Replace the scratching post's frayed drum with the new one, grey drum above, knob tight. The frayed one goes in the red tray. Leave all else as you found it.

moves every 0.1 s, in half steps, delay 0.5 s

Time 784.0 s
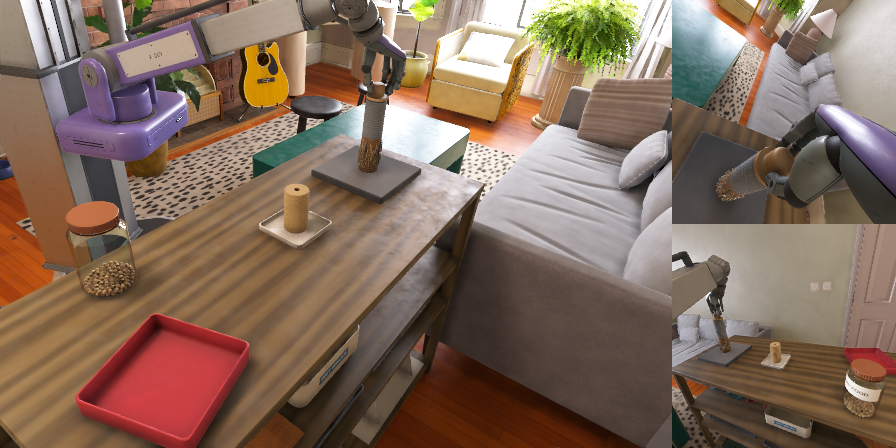C534 R532586522501600500579500562028t515525622i522569623m503567623r488562620l472564608e493545515

R503502503500606500500m500504500r500506500l501504500
R503502503499606501500i499500500r500508500l501504500
R503504503497608500500m500502500
R503504503497608500500l500503500
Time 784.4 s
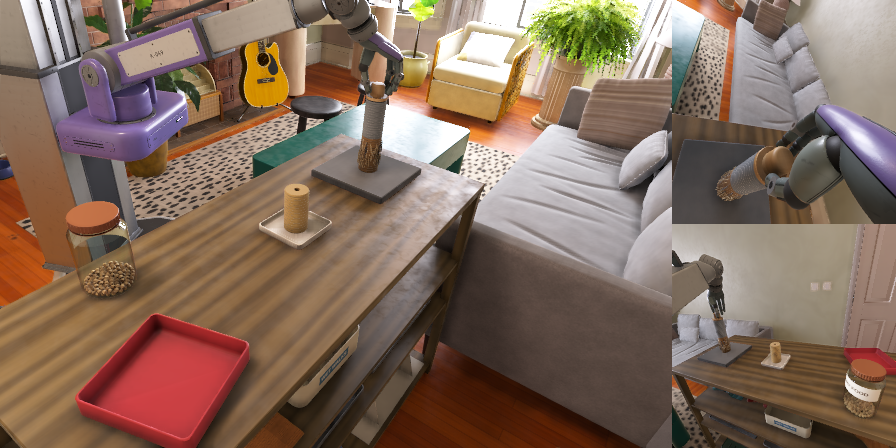C534 R532586522500600500598500519033t515522622i522572623m504570623r487566620l472568608e486546524

R503504503499606501500l500503500
R503502503499606501500i500501500l500503500
R503502503499608501500
R503502503499606501500t500502500i500499500m500498500r500498500l500497500
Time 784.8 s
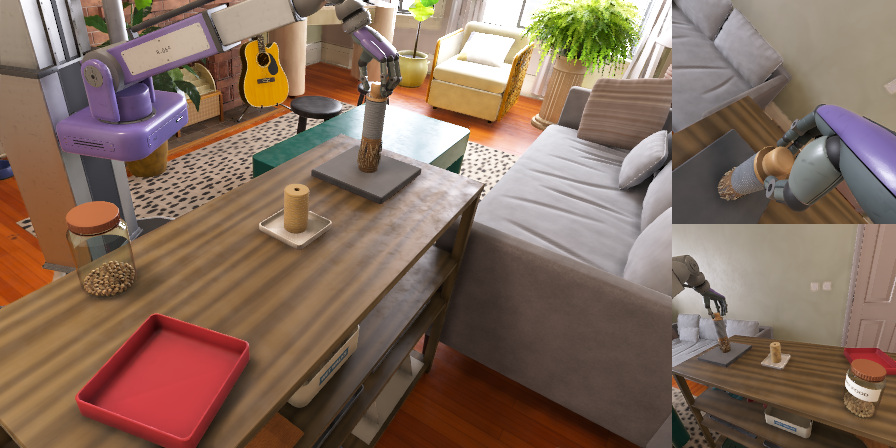C534 R532586522500600501576500435038t515521622i521574623m504574623r487574620l473573608e487547543

R504504501499592501500t500505500i500496500m500495500r500495500l500495500
R503504503499574501500t500505500m500495500r500495500
R503502503500544503500t500505500i500496500m500495500r500495500l500495500
Rt500499500i500496500m500495500r500495500l500493500
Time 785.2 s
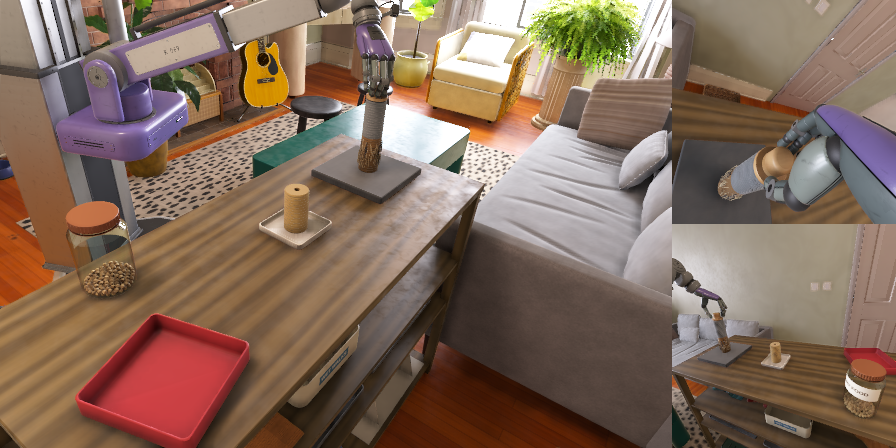C534 R531586522501600501507501400039t515520622i521574623m504574623r487575620l473576607e502546554

Ri500496500m500495500r500494500
R503504503499500501500i500501500m500495500r500494500l500494500
Rt501505499i500499500m500499499l500498500
R503504503500494500500t501511498i500496499m501498499
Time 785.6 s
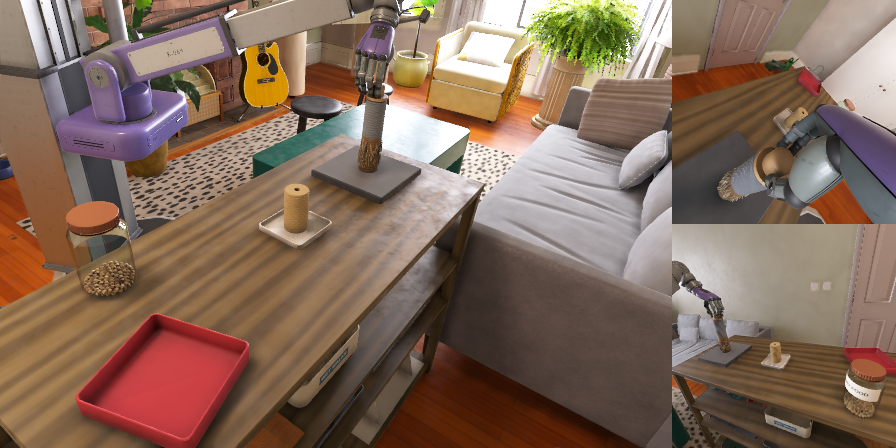C534 R531585522501600500464500407030t514524622i521570623m504569623r487570620l473571607e517545555

R504504501501462501500t501513497i500493499m501497498
R503504500500426500500t501510498i500494499
R501504501500404500500t501510497i500494499m500495498r500499500
R503504503500396500500t501512497i500493499
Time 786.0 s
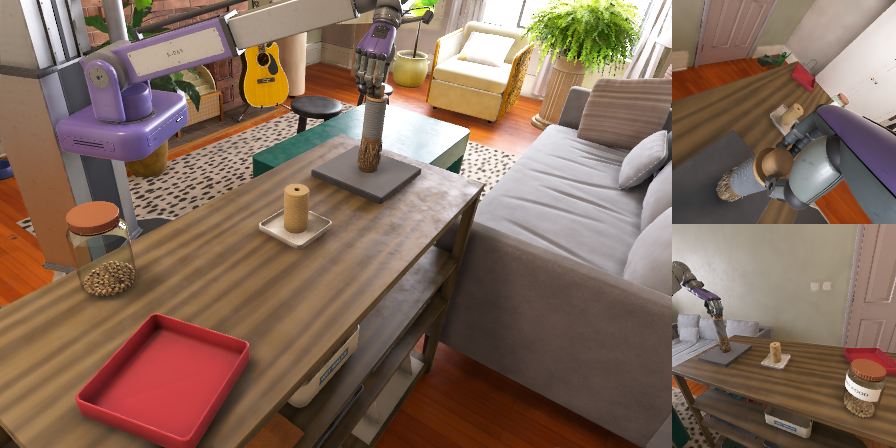C534 R531585522500600500463500407029t515524622i521569623m503566624r487563620l473563608e517546555

R504504501500392500500t501514497i500492499m500495499
R504504501500392497500t501515496
R503504503500392497500i499491498
R503504503501394499500
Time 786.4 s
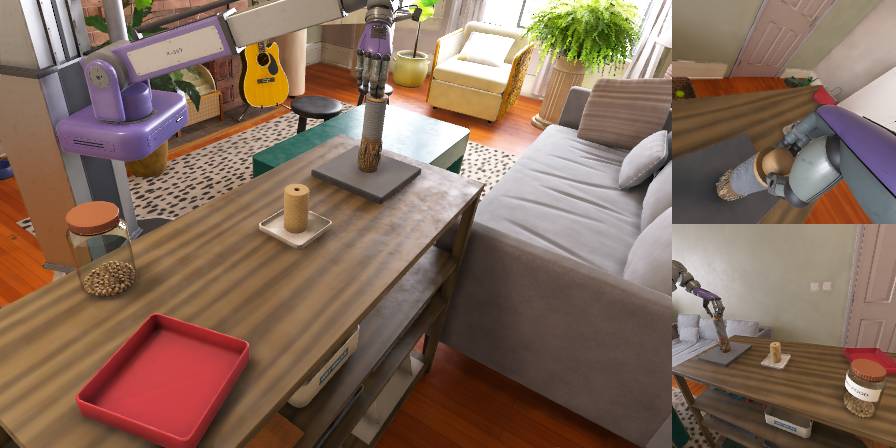C534 R531586522499600500510500400026t515526622i521568623m504566623r487562620l473564608e505546555

R503504503501394499500
R503504503501394499500
R503504503503392500500
R504504501503394500500
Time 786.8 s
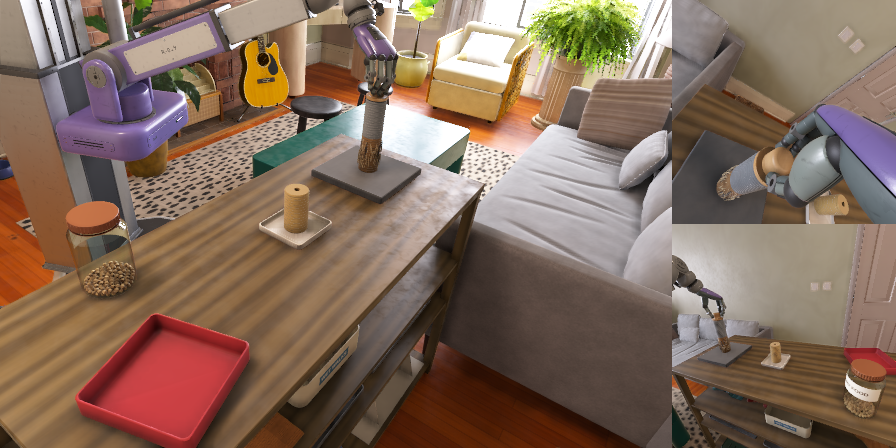C534 R532585522499600499579500439025t515526622i521568623m504566623r488561620l473564608e488546544

R503504500501408499500
R501504501500428500500
R503504503501458501500
R503504503501484501500t499512496i500492498
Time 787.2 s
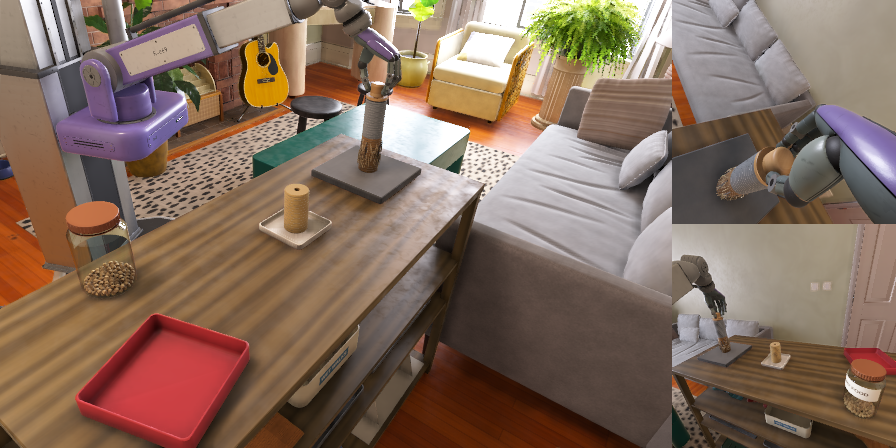C534 R532585522500600499599500514025t515526622i520568623m504566623r487561620l473564608e486546526

Rt499511497i500493499m501496499
Rt499510497i500494499
Rt500508498i500496499m500497499
R501504501500504500500t500503500i500498500m500499500
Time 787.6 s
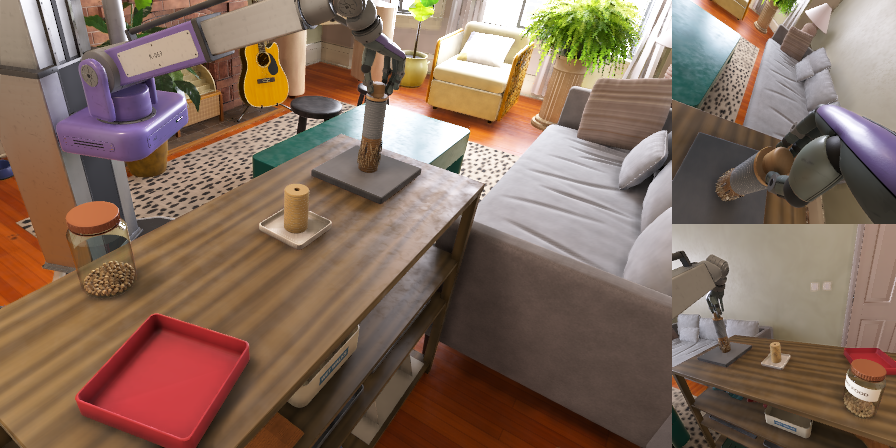C534 R532585522501600500578500563025t516526622i520568623m504565623r487561620l473564608e493545514

R501504501500506500500t501500500i500501500m499500500
Rt501499500r500501500l500501500
R504504501499508501500i500501500m500501500r500502500l500502500
R504504501499538501500t500499500r500502500l500502500
